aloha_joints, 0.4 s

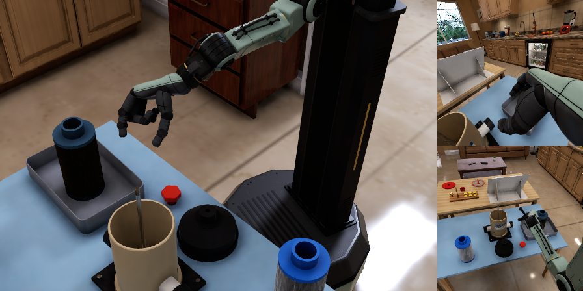R joints -21 -8 105 -30 -50 94, 593 133 281, 52 44 -73, 65 -76 1, 43, tips 19 13 148, 19 99 150, 8 52 89, -13 49 80. Torso joints 842. Camera 904 1094 1155, -35 -65 -67, -88 47 1
[-0.365, -0.140, 1.838, -0.526, -0.877, 1.643, 0.37, 0.019, 0.013, 0.148, 0.019, 0.099, 0.150, 0.008, 0.052, 0.089, -0.013, 0.049, 0.080, 0.842]

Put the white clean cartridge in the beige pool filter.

[-0.526, -0.171, 1.865, -0.452, -0.841, 1.567, 0.37, 0.019, 0.013, 0.148, 0.019, 0.099, 0.150, 0.008, 0.052, 0.089, -0.013, 0.049, 0.080, 0.842]
